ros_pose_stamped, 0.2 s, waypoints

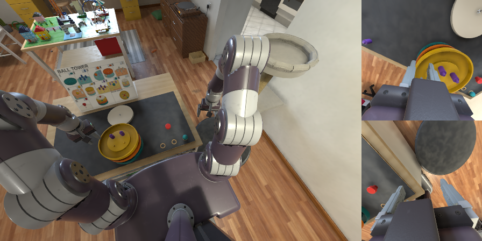R 345 -316 922, 0 0 -100, -41 -91 0, 94. L 394 308 952, 0 -1 -100, 34 -94 1, 32. Base. Camera 5 -23 1569, 48 -17 -86, -34 -94 0
right_pose: {position: {x: 0.3448, y: -0.3161, z: 0.9215}, orientation: {x: -0.978, y: 0.208, z: 0.001, w: 0.000}}
right_gripper: {position: 0.0940}
left_pose: {position: {x: 0.3942, y: 0.3076, z: 0.9518}, orientation: {x: 0.985, y: 0.173, z: 0.000, w: 0.003}}
left_gripper: {position: 0.0320}
base: {forward: 0.0000, left: 0.0000, turn_left: 0.000}

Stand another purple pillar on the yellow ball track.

left_pose: {position: {x: 0.3898, y: 0.3597, z: 0.9339}, orientation: {x: 0.970, y: 0.242, z: 0.000, w: 0.003}}
base: {forward: 0.0001, left: -0.0001, turn_left: 0.000}
